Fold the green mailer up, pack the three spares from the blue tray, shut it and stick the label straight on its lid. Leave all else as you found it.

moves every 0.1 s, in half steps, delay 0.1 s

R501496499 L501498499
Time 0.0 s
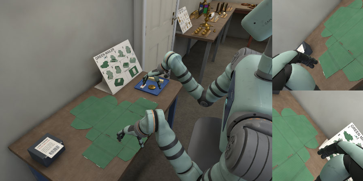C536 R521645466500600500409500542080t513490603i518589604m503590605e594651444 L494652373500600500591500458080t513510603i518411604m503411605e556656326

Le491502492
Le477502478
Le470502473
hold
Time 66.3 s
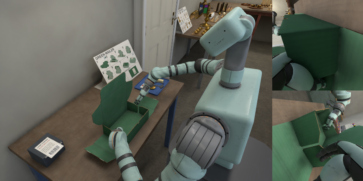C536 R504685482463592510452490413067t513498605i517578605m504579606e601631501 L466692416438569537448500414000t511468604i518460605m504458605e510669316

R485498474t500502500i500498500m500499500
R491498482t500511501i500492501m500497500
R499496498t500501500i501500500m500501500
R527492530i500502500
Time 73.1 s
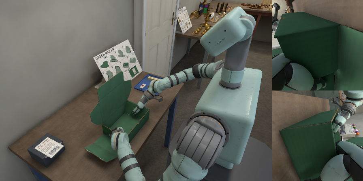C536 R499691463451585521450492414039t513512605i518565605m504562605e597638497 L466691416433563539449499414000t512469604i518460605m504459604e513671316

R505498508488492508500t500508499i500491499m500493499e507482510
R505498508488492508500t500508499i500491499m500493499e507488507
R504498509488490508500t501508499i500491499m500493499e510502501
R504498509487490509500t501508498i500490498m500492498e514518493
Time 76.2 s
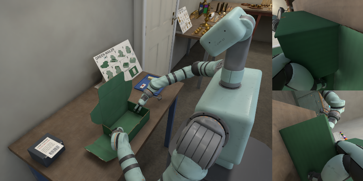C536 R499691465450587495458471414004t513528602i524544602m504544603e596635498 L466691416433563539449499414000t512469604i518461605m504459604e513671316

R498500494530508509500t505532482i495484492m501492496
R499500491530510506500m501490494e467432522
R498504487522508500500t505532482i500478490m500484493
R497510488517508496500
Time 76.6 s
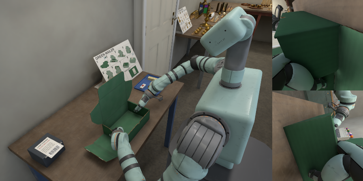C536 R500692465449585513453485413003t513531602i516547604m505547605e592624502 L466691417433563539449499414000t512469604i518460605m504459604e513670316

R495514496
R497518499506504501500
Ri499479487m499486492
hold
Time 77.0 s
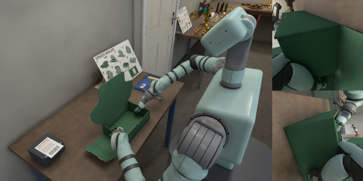C536 R500692464451585521450493414003t512529603i517544604m505544605e591626502 L466691416433563539449499414000t512469604i518460605m504459604e513670316

hold
R498528501498496501500t505533482i499481489m500487493 Lt506464478i497523485
R500536500495496503500t504527488i499485493m501490495 Lt505470484i497519489m500508495
R500538500t503521492i499490495m500493496 Lt504476489i498515492m500506496
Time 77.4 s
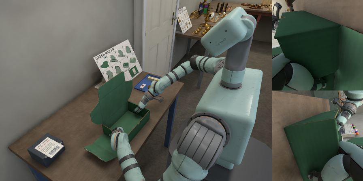C536 R500692464451585520450491414003t512528603i517543603m504544605e591625502 L466691416433563539449499414000t512469604i518460605m504459604e512670316

R498536501501498502500t503517494i500492497m498494497 Lt503480491i498512494m500505497
Rt504515496i501494498m498495498 Lt503482493i498510495m499504498
Rt504513496i501496498m500496498 Lt502484494i498509496m499503498
R499534503t504511497i500497498 Lt502486496i497507497m499502499
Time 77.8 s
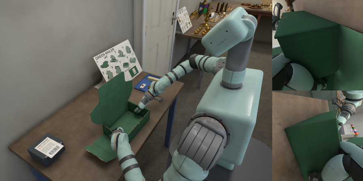C536 R500693463451585518450490414004t510526603i517543604m503543604e590624502 L466691416433563539449499414000t512470604i519461605m504459604e513670316

R501540504i500498499m500497499 Lt501486496
R502548503t504510498 Lt502487496
R497502502500500500500 L497502502500500500500i501507497
Lt501487496
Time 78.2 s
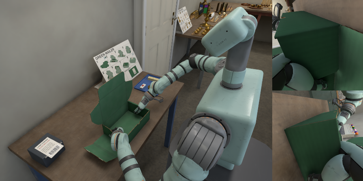C536 R500693463452586518450490414005t510525604i518543603m503543605e589624502 L466691416433563539449499414000t512470605i516460605m503458605e513670316

Li500507497
Rt502511497
L499500498
R500502500t501510497
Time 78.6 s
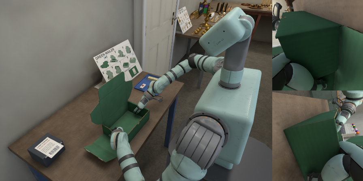C536 R499693464454587518450491414005t511526604i518544604m503544605e589624502 L465691416434564538449499414000t512470605i518460605m503458605e512671316

hold
R502506499 L500502500t501489496
R503516501501496509500t501509497i499498499 L497508499505502508500
R504524502503496512500 L496512498509504511500
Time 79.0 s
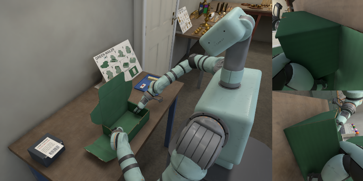C536 R499693464452586518450490414005t511525604i518544604m503543605e590624502 L465691416433563539449499414000t512470605i518460605m503458605e513670316

R505526504504496509500t502510498m500498499 Lt500489497
L497514499504502507500t501489497i499506498
hold
hold
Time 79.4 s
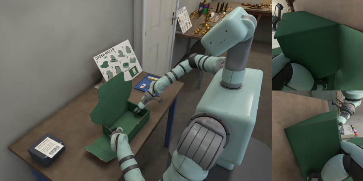C536 R499693464451585518451490414006t512525604i517543603m503543605e589623502 L465691416432562540449500414000t513471605i518460605m503458605e512670315

R503536505
R503546505 L496514501505502508500
R498500504500500500500 L498500504500500500500
R496500505
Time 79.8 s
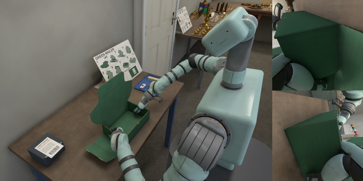C536 R500693463453587518450491414006t511525604i517544603m503543605e589623502 L465691416433563539449499414000t512471605i518460605m503458605e513670316

L498500504
hold
R503502498t501508497
hold
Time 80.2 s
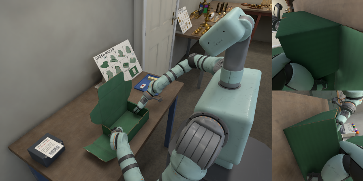C536 R499693464453586518449491414006t512526604i517544604m503544605e589623502 L465691416433563539449500414000t513471605i518460605m503458605e512670316

hold
R503506498503498505500m501497498 Lt501490497m500502499
R502510496506498506500 Lt500495499i499502499m500501500
R502514496506500506500t500509498 Lt500501500i500499500m500499500
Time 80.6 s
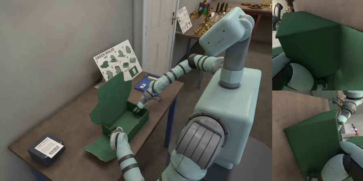C536 R498693464452586519450491414006t512525604i517544604m503544605e589624502 L465691416433563539449500414000t513471605i518460605m503458605e512670316

R503516498506500506500t501510498 Lt500501500
R503518498506500506500m500498499 L499500498t500502500i500499501m500498500
L498488497498502497500t500502500i500498501m500497500
R503516501 L494432487489508472500t500504500i500497501m500496500
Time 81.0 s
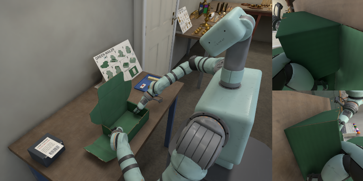C536 R499693464453585521449493414006t511524604i517543603m504543604e590626501 L465691416433563539449500414003t513473605i518457606m503457605e512670316

L491382472479512449500t500508499i500487500m500489500
L483398444475512444500t500512499i500482500m500485500
L471442423483510452500t500515500i500481500m500482501e427422457
L458478415490506466500t500517500i500480499m500482500e468450451
